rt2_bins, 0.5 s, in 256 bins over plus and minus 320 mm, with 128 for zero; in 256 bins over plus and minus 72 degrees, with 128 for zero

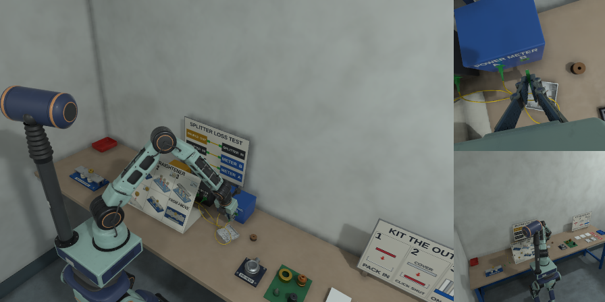R 516 -301 876, 41 0 -91, -1 -100 0, 9. Base. Camera -498 -798 1977, 74 41 -53, 52 -85 8

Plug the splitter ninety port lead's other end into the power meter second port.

0 130 128 126 128 128 128 255 128 128 128
